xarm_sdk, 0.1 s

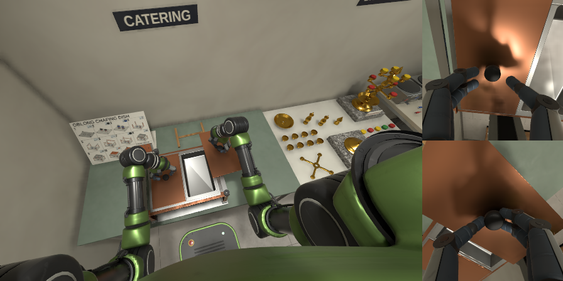R 498 -165 283, -2 -3 -100, -68 -73 4, 21, tips 0 -19 144, 12 19 146, -12 19 146. L 439 131 243, 0 4 -100, -1 -100 -4, 44, tips 0 31 146, 12 -30 147, -12 -30 147. Base. Camera 101 -18 1026, 51 -13 -85, -25 -97 0
right.set_servo_cartesian([497.9, -165.2, 283.4, 177.9, -0.6, -43.0])
right.set_gripper_position(139)
right.move_thumb(0.0, -18.7, 144.1)
right.move_index(11.5, 19.2, 146.3)
right.move_middle(-11.5, 18.8, 146.1)
left.set_servo_cartesian([439.0, 130.9, 242.7, -177.8, 0.2, -0.3])
left.set_gripper_position(295)
left.move_thumb(0.0, 30.8, 145.6)
left.move_index(11.5, -30.0, 146.7)
left.move_middle(-11.5, -30.0, 146.7)
base.move(0.0, 0.0, 0.0)

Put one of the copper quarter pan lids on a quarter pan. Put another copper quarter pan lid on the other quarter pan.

right.set_servo_cartesian([464.3, -88.6, 273.8, 177.9, -0.6, -44.9])
right.set_gripper_position(38)
right.move_thumb(0.0, 8.4, 131.1)
right.move_index(11.5, -7.6, 134.3)
right.move_middle(-11.5, -6.0, 135.2)
left.set_servo_cartesian([438.5, 130.8, 243.0, -177.8, 0.2, -0.3])
left.set_gripper_position(298)
left.move_thumb(0.0, 31.1, 145.7)
left.move_index(11.5, -30.2, 146.6)
left.move_middle(-11.5, -30.3, 146.7)
base.move(-0.1, 0.0, 0.0)
